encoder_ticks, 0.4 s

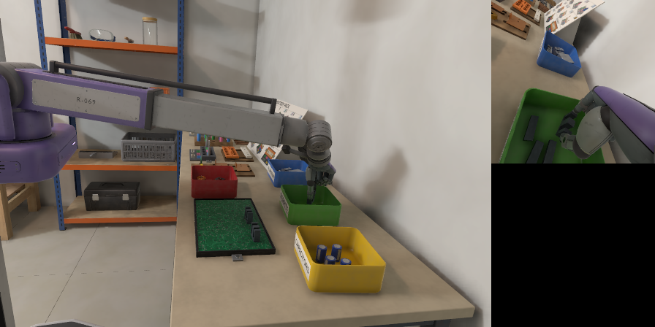R joints 17 84 298 35 -71 -73, 853 -127 57, -1 0 -100, 66 75 0, 15, tips 15 23 122, 15 73 123, 7 33 70, -8 28 65, -17 31 56. Torso joints 687. Base. Camera 372 -958 417, 28 92 -28, 96 -28 6
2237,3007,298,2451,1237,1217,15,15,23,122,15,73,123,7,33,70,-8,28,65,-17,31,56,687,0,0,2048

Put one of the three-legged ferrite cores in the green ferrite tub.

2236,2989,299,2454,1260,1210,0,20,61,104,22,30,107,7,32,71,-8,28,63,-16,31,57,687,0,0,2048
